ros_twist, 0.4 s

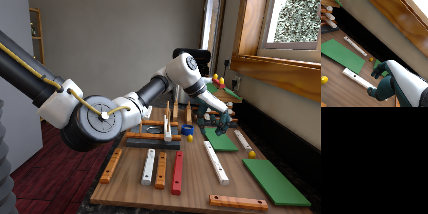R 478 -576 114, 1 -3 -100, 40 -92 3, 31, tips 15 24 125, 23 70 125, 7 70 125, -10 40 66, -22 39 59. Base. Camera -171 -662 366, 89 36 -28, 40 -92 6

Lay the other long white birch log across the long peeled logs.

twist: {linear: {x: -0.022, y: -0.045, z: -0.089}, angular: {x: 0.02, y: 0.00, z: 0.00}}
gripper: {position: 0.031}
thumb: {thumb_x: 0.000, thumb_y: 0.000, thumb_z: 0.000}
index: {index_x: 0.000, index_y: 0.000, index_z: 0.000}
middle: {middle_x: 0.000, middle_y: 0.000, middle_z: 0.000}
ring: {ring_x: 0.000, ring_y: 0.000, ring_z: 0.000}
little: {little_x: 0.000, little_y: 0.000, little_z: 0.000}
cmd_vel: {linear: {x: 0.000, y: 0.000}, angular: {z: 0.000}}
